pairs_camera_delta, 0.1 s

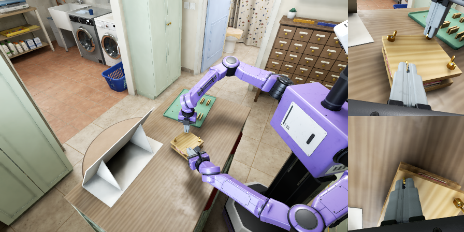R 74 79 1092, 1 74 67, 98 14 -16, 2. L 81 181 981, -36 -30 88, 92 -26 28, 2. Base. Camera 868, -1 -74 -67

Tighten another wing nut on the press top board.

R: position x=-1 y=+0 z=+0 rotation rx=+0.0 ry=+0.9 rz=+0.9 grip=-2 | L: position x=+0 y=+0 z=+0 rotation rx=+0.0 ry=+0.1 rz=+0.0 grip=-2 | base forward=+0 left=+0 turn_left=+0.0
